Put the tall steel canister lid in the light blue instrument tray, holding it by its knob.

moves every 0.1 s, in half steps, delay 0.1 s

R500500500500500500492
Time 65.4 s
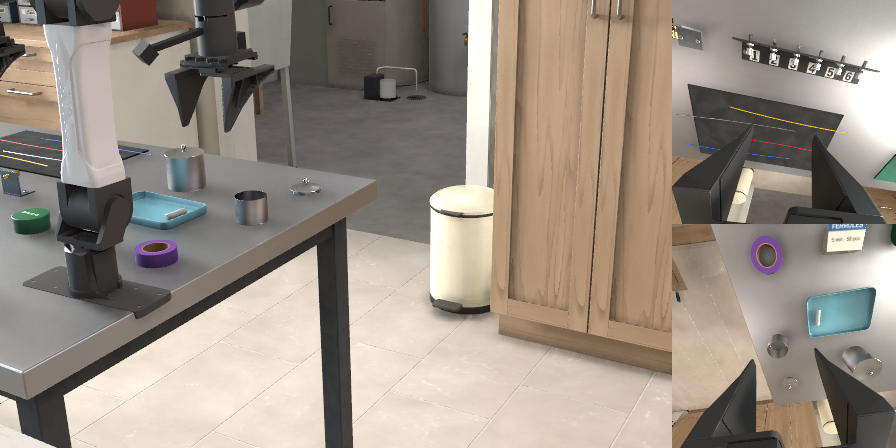C521 R451582568497600497412499548075 L329588662499600498412500548075

R498502507502498499500
R493504518506494498484
R486508541508488497500
R474512565510486497491
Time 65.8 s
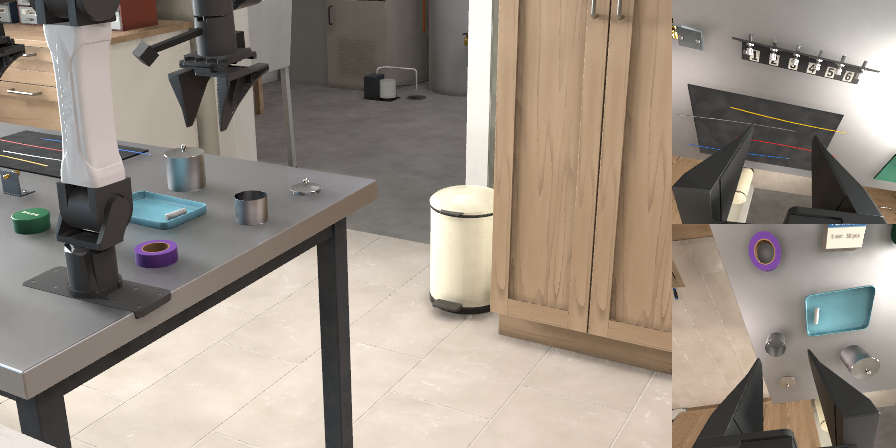C521 R450582570498600498411499546059 L329588662499600498412500548075

R465516586512484496500
R461520602514482495492
R457522612516480495500
R457524612516480495492
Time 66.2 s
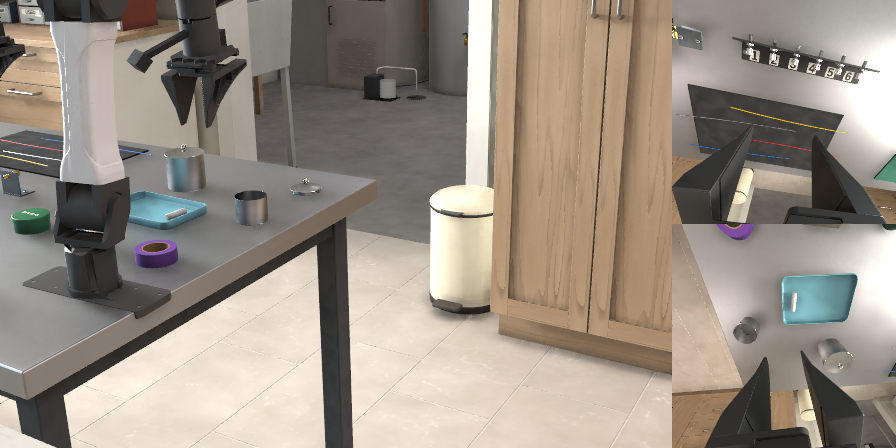C521 R445585584500600505407499536042 L329588662499600498412500548075

R457526612516480495500
R459530611514480495500
R462530599514482495500
R467530582514484495500
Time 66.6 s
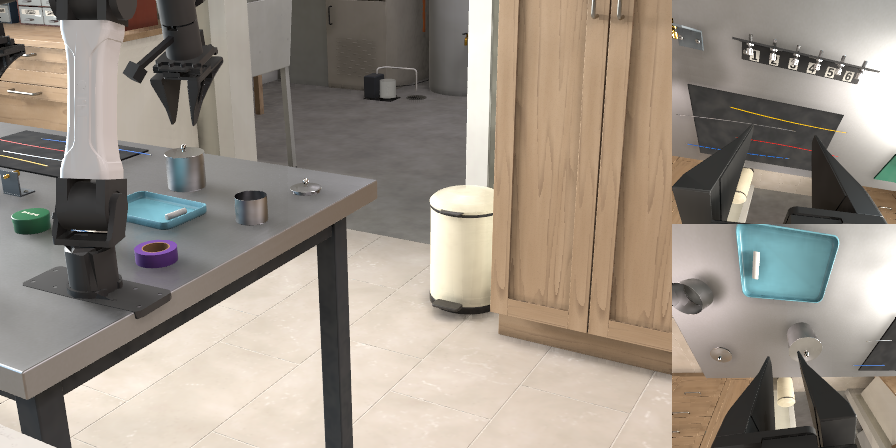C521 R437590607502599516402499521034 L329588662499600498412500548075

R474524562512486496500
R480520547510488497500
R488516531
R494510519503496498500
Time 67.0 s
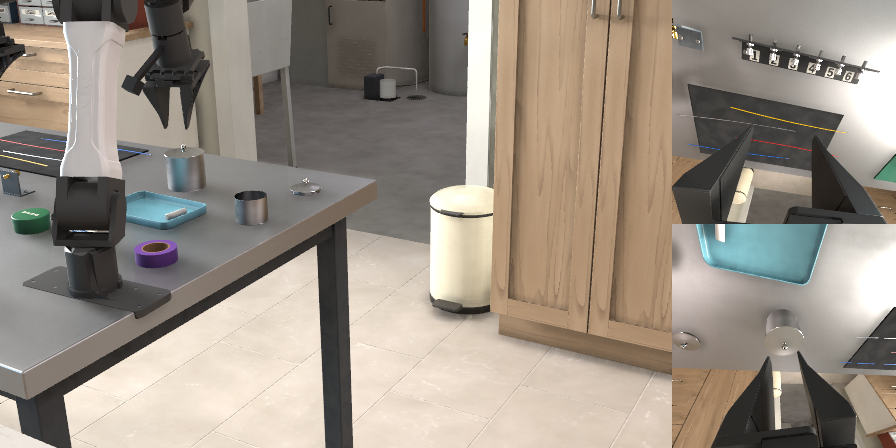C521 R432594617502597523401499513034 L329588662499600498412500548075

hold
R499504506
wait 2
R501504504
R503512508
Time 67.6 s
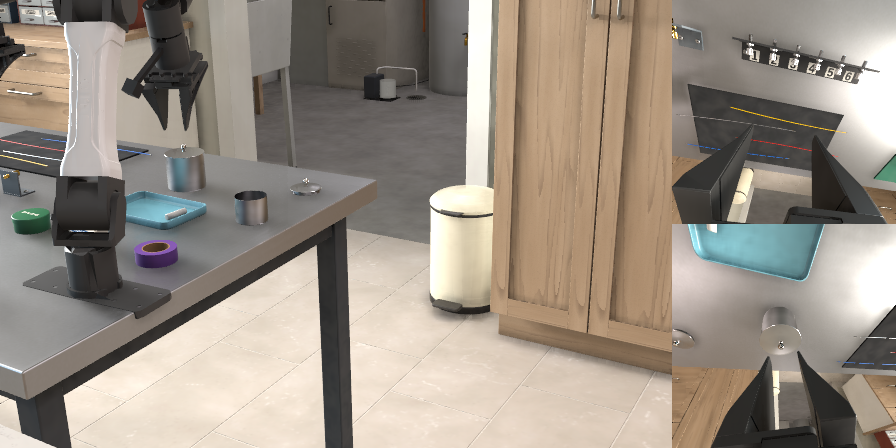C521 R432595619503597524401500512034 L329588662499600498412500548075

R504522509
R506536515
R509544516
R510542513
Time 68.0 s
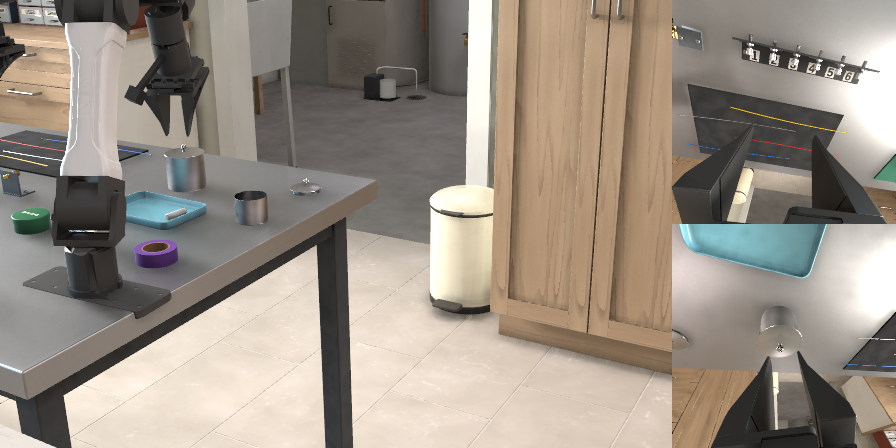C521 R432598620503597524401500512034 L329588662499600498412500548075

R506534508
R504522505
R505514504
hold
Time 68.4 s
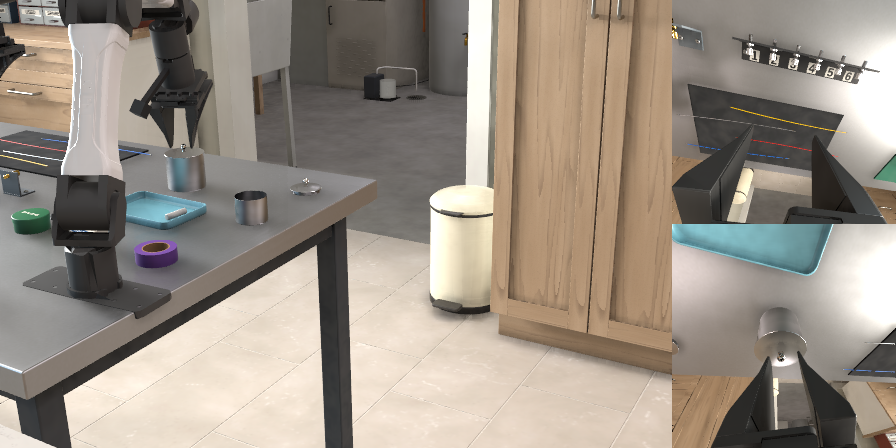C521 R433604622503597524401500512034 L329588662499600498412500548075

hold
hold
R506510498500500500496
R509512498500500500488
hold
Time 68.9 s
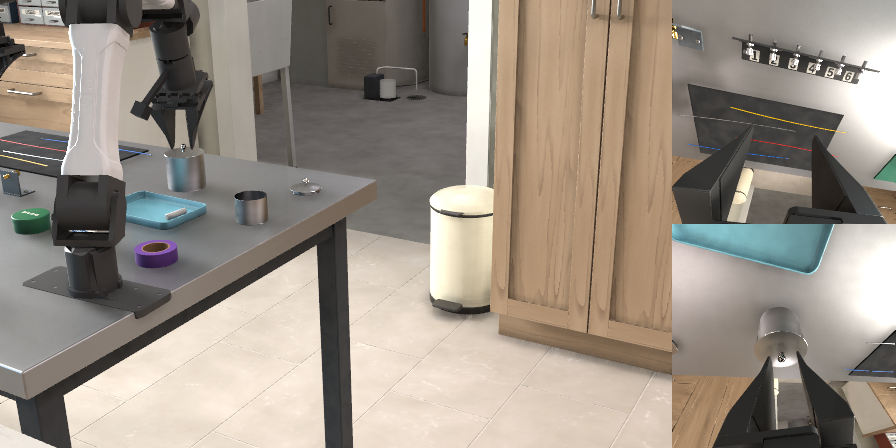C521 R433604622503597525401500512032 L329588662499600498412500548075

hold
R503502500500500500478
hold
hold
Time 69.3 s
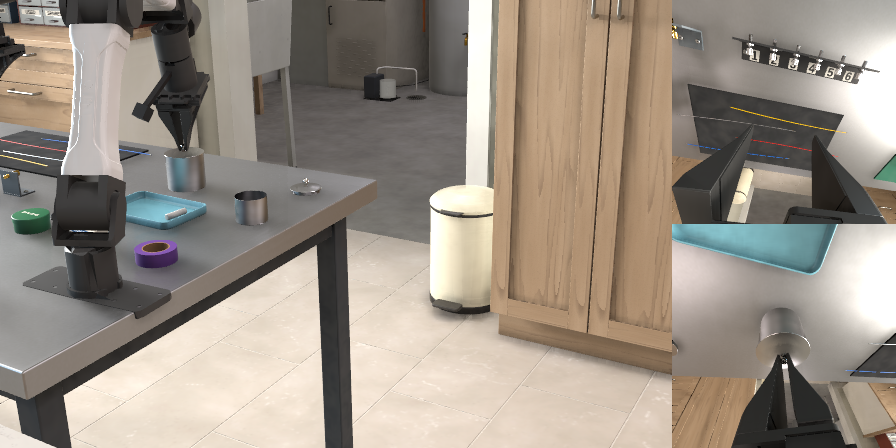C521 R434605622503597524401500512008 L329588662499600498412500548075

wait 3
R503496500
R503488500
R503470500
R501458494
R491456472500498500500
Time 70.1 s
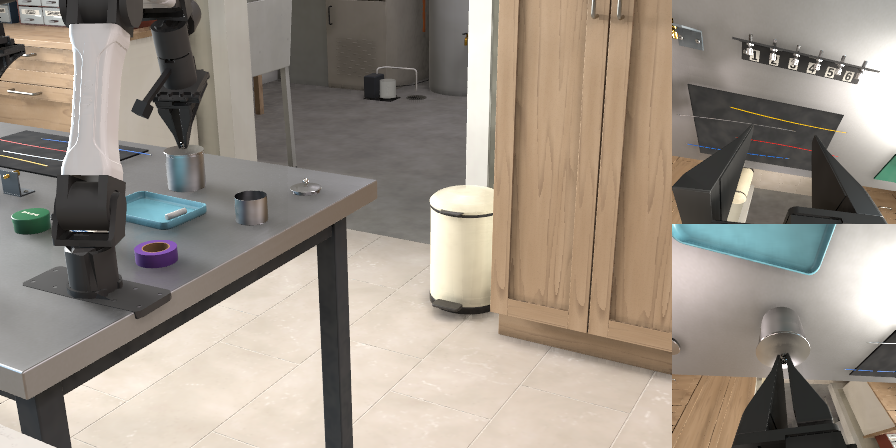C521 R434603622503597524401500512008 L329588662499600498412500548075

R482462443500496500500
R470474417500494500500
R460492400500494500500
R455518394500492500500
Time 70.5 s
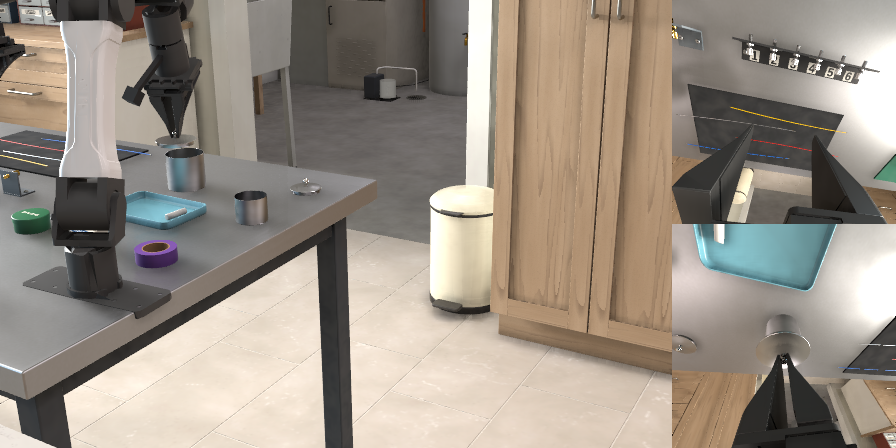C521 R431597613503597524401500510008 L329588662499600498412500548075

R457536397500492500500
R466550415500492500500
R477554440500494500500
R486546465500496500500
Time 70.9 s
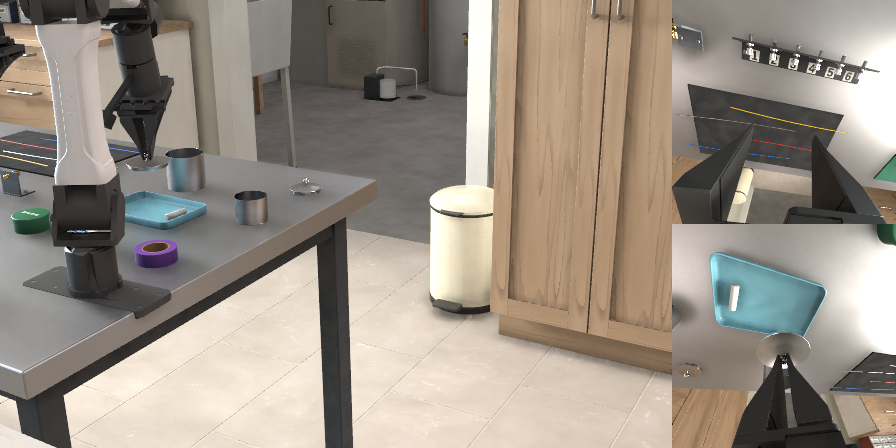C521 R423602595501597524400500504008 L329588662499600498412500548075

R493534480500496500500
R497520492
R498510497502498499500
hold
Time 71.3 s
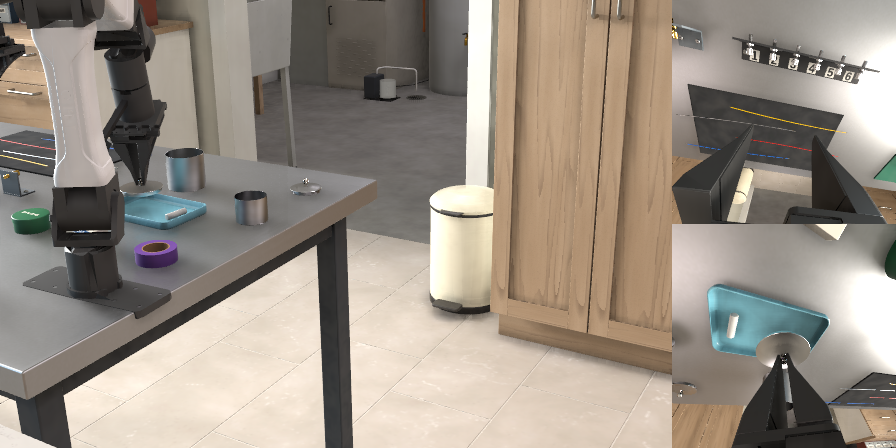C521 R421610590500597523400500502008 L329588662499600498412500548075

R498500501
R500500500
hold
hold
R503506500
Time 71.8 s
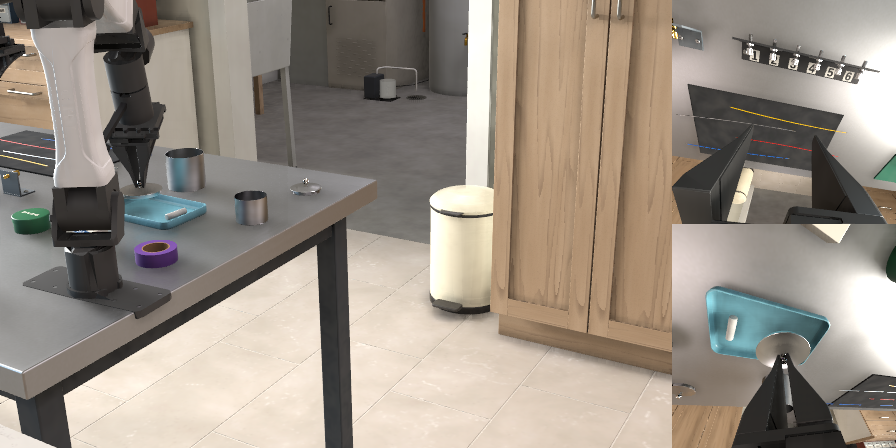C521 R421610590500597524400500502008 L329588662499600498412500548075

R507516500
R509524498
R509530498
R506532498
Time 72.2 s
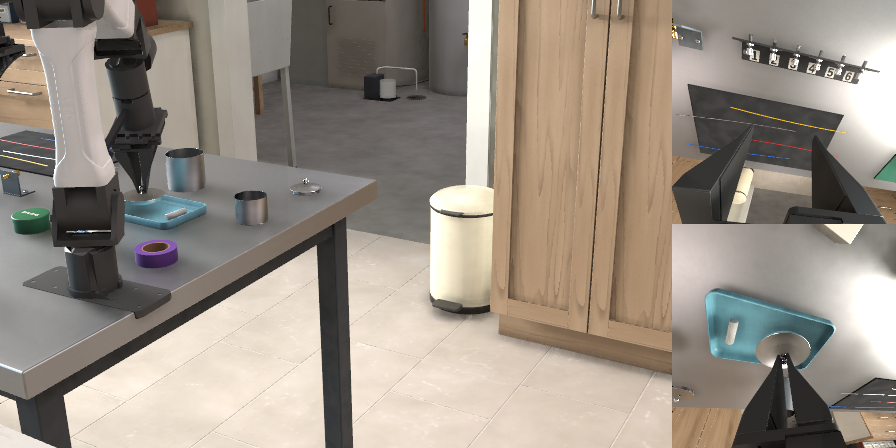C521 R422613590500597524400500501008 L329588662499600498412500548075

R502528499
R500520500
R501514502
hold
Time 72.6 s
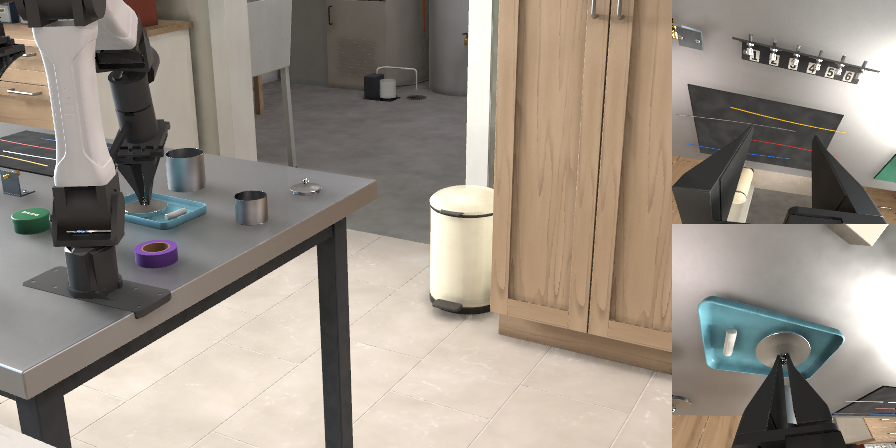C521 R423617589501597524400500501008 L329588662499600498412500548075

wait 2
R502504499500500500510
R502502499500500500518
hold
R500500500498500501512
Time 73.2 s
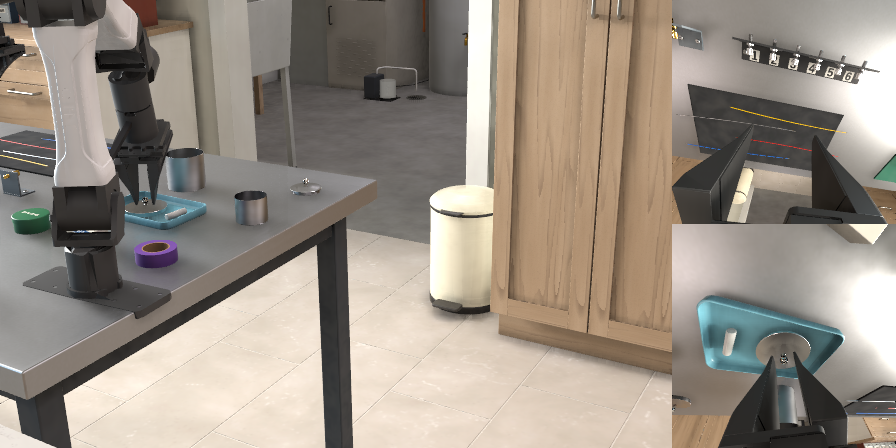C521 R423617590501597524400500502026 L329588662499600498412500548075

R502490499
R502472499500500500511
R500444497
R500416493503500500506
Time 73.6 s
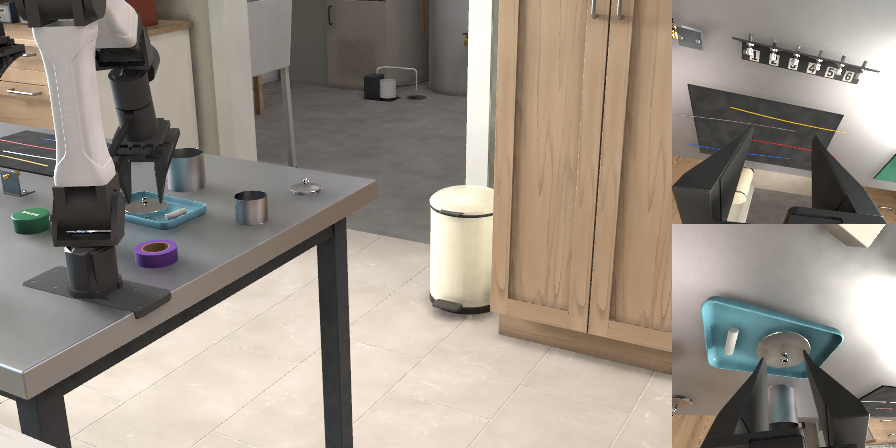C521 R423617589500597523400500501048 L329588662499600498412500548075

R501400482
R501400472
R498424471
R497448480
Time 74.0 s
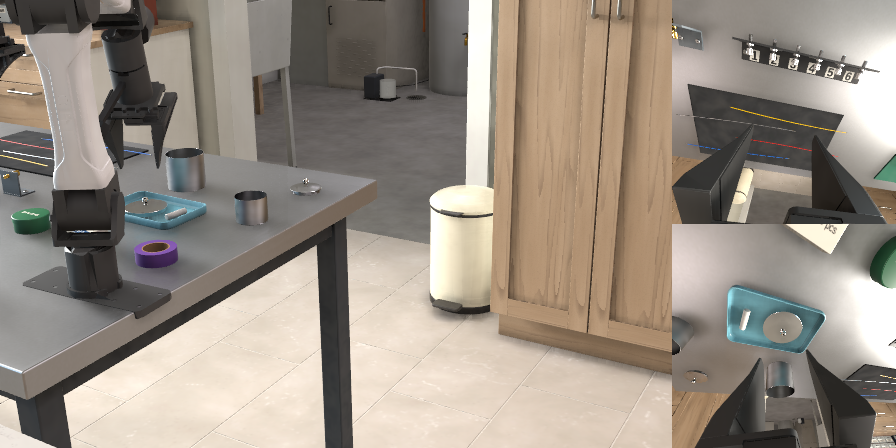C521 R423599586500597525400500501055 L329588662499600498412500548075

R499472488
hold
R499494498
hold
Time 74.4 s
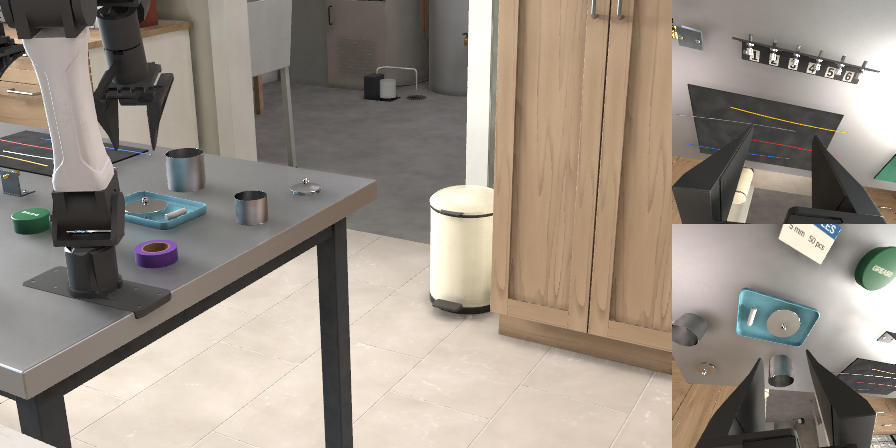C521 R423593583501597524400500501055 L329588662499600498412500548075

hold
hold
hold
hold
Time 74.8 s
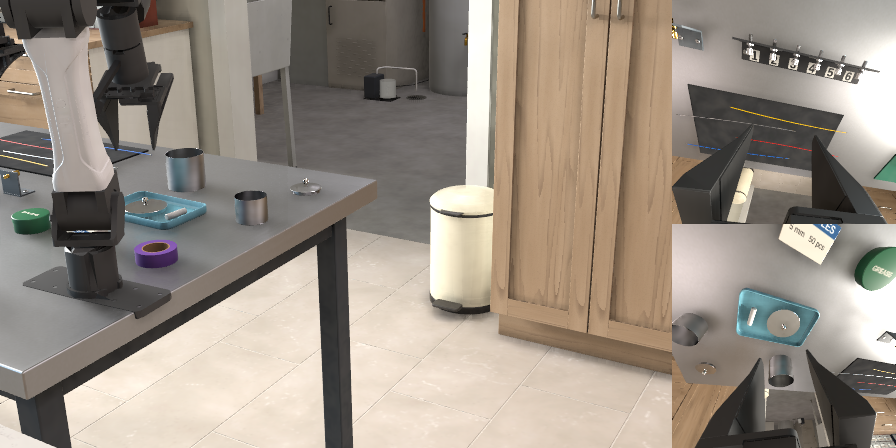C521 R423593583500597524400500501055 L329588662499600498412500548075

hold
hold
hold
hold
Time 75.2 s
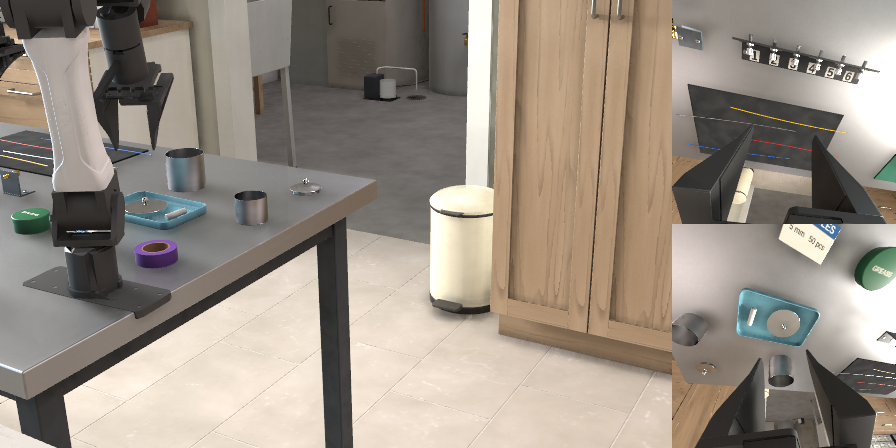C521 R423593583500597524400500501055 L329588662499600498412500548075

done
